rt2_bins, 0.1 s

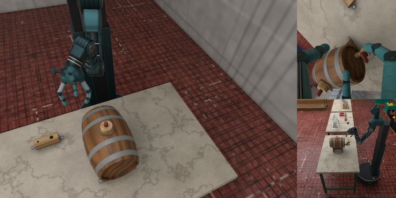R 454 -198 291, 35 -14 -93, -34 90 -27, 85, tips 0 -51 152, 44 26 152, -43 25 152. Base. Camera 1112 -175 1015, -57 30 -76, 40 92 6

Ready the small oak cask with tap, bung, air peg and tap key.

0 135 120 141 127 124 126 109 128 128 128 128 128 128 128 128 128 128 128 128
